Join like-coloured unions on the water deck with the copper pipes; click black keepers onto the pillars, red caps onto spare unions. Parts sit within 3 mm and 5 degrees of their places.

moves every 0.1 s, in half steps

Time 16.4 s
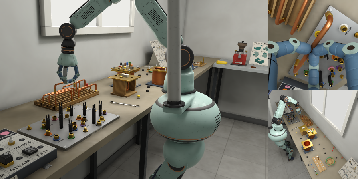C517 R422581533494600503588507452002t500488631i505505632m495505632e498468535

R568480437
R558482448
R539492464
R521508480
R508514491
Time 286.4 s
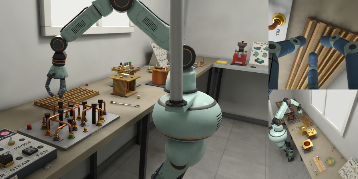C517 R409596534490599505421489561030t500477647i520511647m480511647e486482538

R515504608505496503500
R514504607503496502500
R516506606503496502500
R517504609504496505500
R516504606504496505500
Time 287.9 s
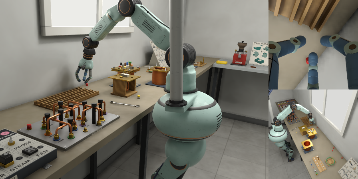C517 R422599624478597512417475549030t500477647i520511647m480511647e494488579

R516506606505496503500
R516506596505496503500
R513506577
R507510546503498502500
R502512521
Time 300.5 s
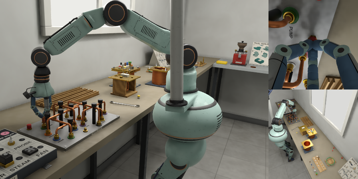C517 R408605488498600500433499574000t500492647i506503646m493503646e478499514

R502542501t500509496i490495495m510495495
R502540501t500510495i489494494
R502526501t500511495i488494494m512494494
R502512501t500511494i487493493m513494493
R502498501t500512494i486492492m514493492
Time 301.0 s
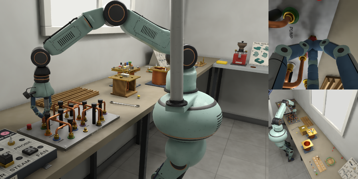C517 R408605488499600500433499574000t500492647i505503646m494503646e478498514

R502486501t500513493i485492491m515492491
R500486500t500512494i486492491m514493492
Ri485491490m515492491
R500500500t500513493i484491489m516491490
Rt500514492i483490488m517491488
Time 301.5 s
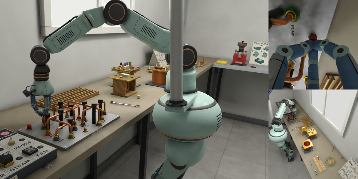C517 R408603488499600500433499574000t500493647i505503646m494503646e479497514

R502494501
R501470506t500507495i490494492m510494492
R501446513t500494499i504502498m496502498
R507438536500498500500t500484500i514508500m486507500
R511446561t500484500i514508501m486508501
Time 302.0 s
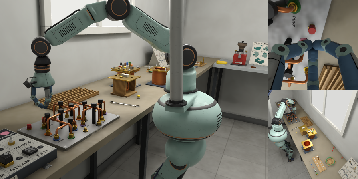C517 R409593492499600500433499574006t500488646i509505645m491505644e482491517

R514454582499496497500t500489501
R516460593499494497500m495503501
R517464599500494500500
R518466600
R517468599501496498500
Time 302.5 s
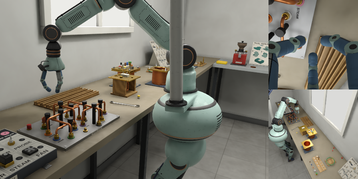C517 R412583514499600499430500571030t500477647i520511647m480511646e489479531

R515468601501494498500
R515470601501494498500
R518470600501494498500
R517470599501494498500
R517470599
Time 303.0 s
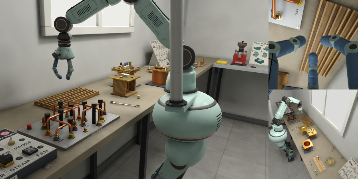C517 R417574542500600500426500567030t500476647i520511647m480511646e496473543

R517470599501496498500
R515470601503494499500
R517470599503494499500
R516472593500494500500
R513476577500496500500
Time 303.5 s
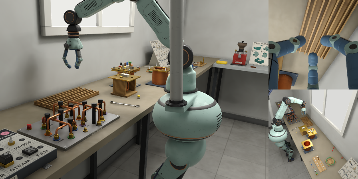C517 R422565572500600500422500563030t500477647i520511647m480511646e500470553

R509484557501498498500
R504492532
R502498508
hold
hold
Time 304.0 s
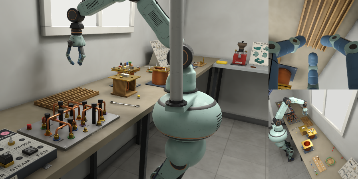C517 R424563580501600500422500562030t500477647i520511647m480511646e501470556

hold
B499497500
B496492500
B494487500
B491483500
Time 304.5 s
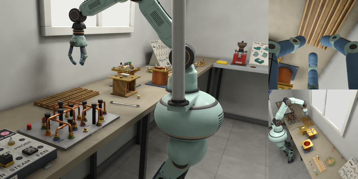C517 R426563582501600501422500562030t500477647i520511647m480511646e504470558

B489478500
B487474501
B486471501
B485468500
B484465500
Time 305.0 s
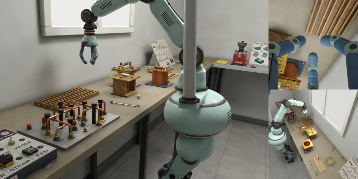C517 R441563592501600501422500562030t500477647i520511647m480511646e517470567

B483464501
B482464501
B482464500
B483465500
B484466501
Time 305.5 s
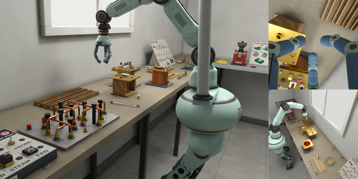C517 R459563605500600500421500562030t500477647i520511647m480511646e535470580

B485468501
B486471500
B487475500
B490479500
B492484500
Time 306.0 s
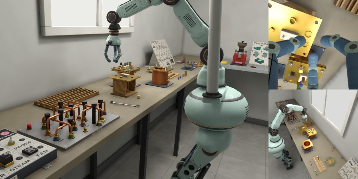C517 R472563614500600500421500562030t500477647i520511647m480511646e548470590

B494488500
B497493500
hold
B502497500
B504493500
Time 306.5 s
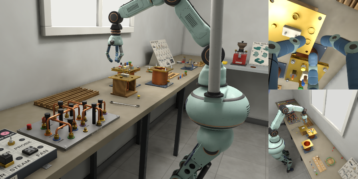C517 R474563616501600501421500562030t500477647i520511647m480511646e551470593

B505487501
B507482501
B509478500
B511475500
B512472500
